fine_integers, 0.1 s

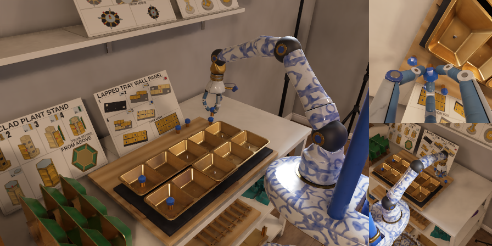R 608 -58 140, 1 8 -100, -4 100 8, 24, tips 0 -20 146, 18 10 146, -18 10 146. Base. Camera -181 977 810, 59 -63 -50, -72 -69 1
60801,-5802,14049,-673,31291,1218,2416,0,-1964,14641,1765,980,14610,-1775,1008,14633,0,0,0

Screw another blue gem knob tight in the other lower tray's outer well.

58165,-4743,14124,-8028,30561,1153,967,0,-575,14041,83,0,13720,-83,-54,13739,-1,-25,-1
